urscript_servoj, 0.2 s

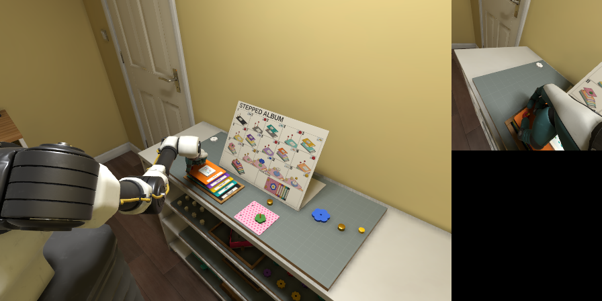R joints 40 -4 47 3 -47 16, 666 -155 861, 5 27 -96, 98 -17 0, 10, tips 17 29 106, 17 65 108, 6 44 72, -10 40 63, -21 39 57. Torso joints 440. Base. Camera -234 -462 1558, 82 14 -56, 11 -99 -8
servoj([0.7016, -0.0736, 0.8153, 0.0496, -0.8264, 0.2736])
rq_move(227)
set_thumb([0.017, 0.029, 0.106])
set_index([0.017, 0.065, 0.108])
set_middle([0.006, 0.044, 0.072])
set_ring([-0.010, 0.040, 0.063])
set_little([-0.021, 0.039, 0.057])
set_torso([0.440])
set_base([0.000, 0.000, 0.0000])

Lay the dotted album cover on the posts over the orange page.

servoj([0.6748, -0.0684, 0.9132, 0.0535, -0.8977, 0.2719])
rq_move(226)
set_thumb([0.018, 0.028, 0.106])
set_middle([0.006, 0.044, 0.074])
set_ring([-0.010, 0.040, 0.065])
set_little([-0.021, 0.039, 0.059])
set_base([0.000, 0.000, -0.0001])
